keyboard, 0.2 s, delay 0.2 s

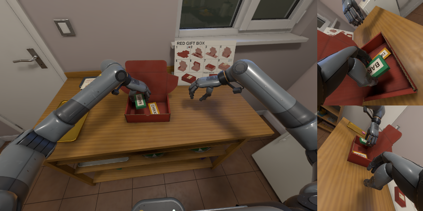R 199 419 449, -17 99 5, -93 -17 32, 30, tips 17 24 124, 26 70 125, 6 70 124, -15 71 121. L -102 451 466, -8 99 12, -97 -5 -23, 49, tips 17 -12 124, 26 -78 125, 6 -78 125, -15 -77 121. Base. Head -4 47. Camera 1404, 0 73 68, 100 0 0

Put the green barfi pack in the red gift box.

L> f26 x15 thumb 2 -1 0 middle 0 -1 1
